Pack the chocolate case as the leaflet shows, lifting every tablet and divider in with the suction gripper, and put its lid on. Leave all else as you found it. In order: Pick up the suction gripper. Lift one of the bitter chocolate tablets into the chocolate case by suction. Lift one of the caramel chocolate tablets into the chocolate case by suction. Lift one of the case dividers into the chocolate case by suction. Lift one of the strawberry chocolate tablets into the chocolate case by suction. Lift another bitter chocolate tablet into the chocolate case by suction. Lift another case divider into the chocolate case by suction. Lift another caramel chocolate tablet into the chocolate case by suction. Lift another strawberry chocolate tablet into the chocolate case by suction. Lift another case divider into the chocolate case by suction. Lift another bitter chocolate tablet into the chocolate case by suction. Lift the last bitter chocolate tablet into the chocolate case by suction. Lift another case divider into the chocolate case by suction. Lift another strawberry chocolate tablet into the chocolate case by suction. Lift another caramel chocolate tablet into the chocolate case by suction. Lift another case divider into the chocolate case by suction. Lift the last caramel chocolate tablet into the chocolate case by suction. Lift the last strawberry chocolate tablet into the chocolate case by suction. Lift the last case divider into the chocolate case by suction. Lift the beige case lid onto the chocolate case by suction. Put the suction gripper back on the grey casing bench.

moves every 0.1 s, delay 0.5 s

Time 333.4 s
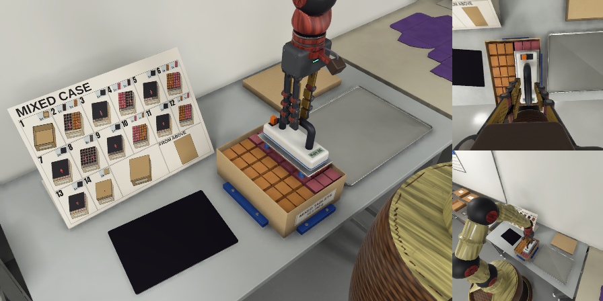C543 R541642430500600500580500560032e580490377

R485514526
R494508517
R502502510
R506499506
R508499505
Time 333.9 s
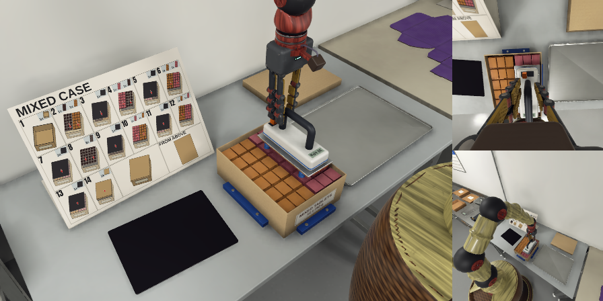C543 R533647441500600499580500560032e574496385

R506499503
R501498499
R498496493
R500493485
R507488477
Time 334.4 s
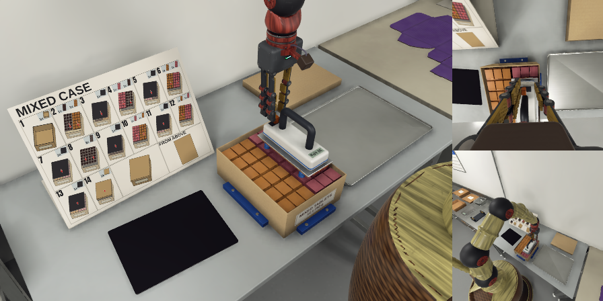C543 R531650448500600500580500560032e570501392

R518483467
R525480463
R526481465
R520485475
R511493487
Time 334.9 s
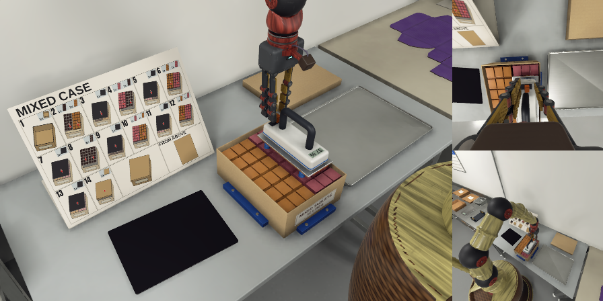C543 R532648444500600500580500560032e572498389

R504498497
hold
hold
hold
hold
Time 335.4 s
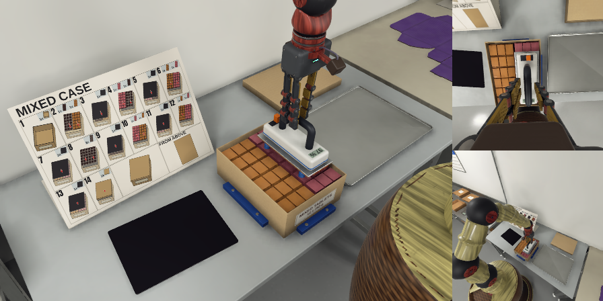C543 R542641429499600501580500560032e580491377

hold
R502498499
hold
hold
R501498500500500500477
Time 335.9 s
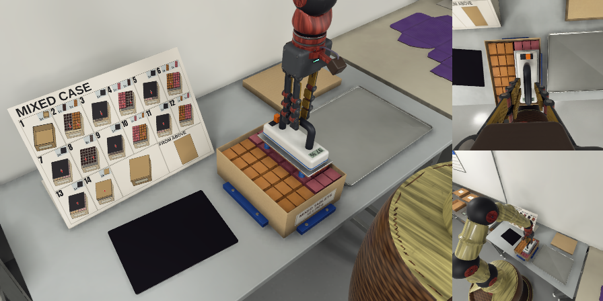C543 R542641429500600500580500560032e580490376

hold
hold
hold
hold
hold
hold
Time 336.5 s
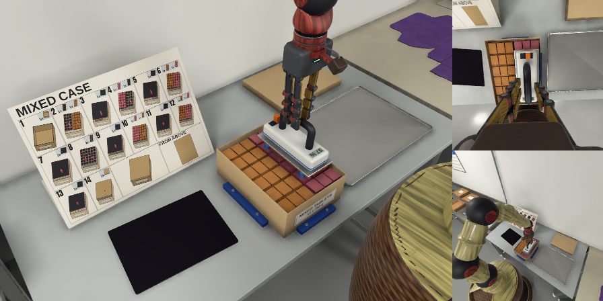C543 R542641429500600500580500560032e580490376

hold
R501498499
R499491497
R495483494
R482478485501497501500
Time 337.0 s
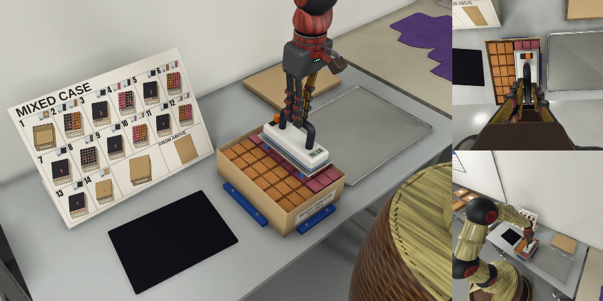C543 R542641429500600500580500560018e580490376

R469479472500492500500
R459485464500484500500
R455491463500476500500
R456496463499469501500
R457498464499467501500
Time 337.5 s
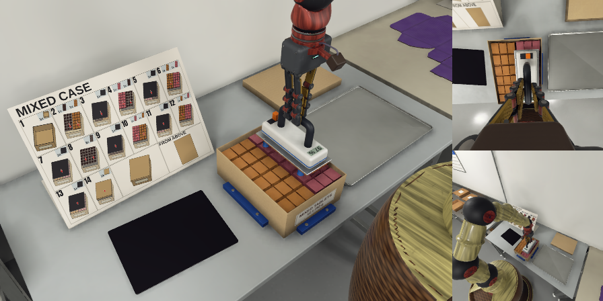C543 R539637427500600500579500561017e581488372

R458498464499466501500
R457498464499466501500
R456500465499466501500
R455502466499466501500
R455505468499466501500
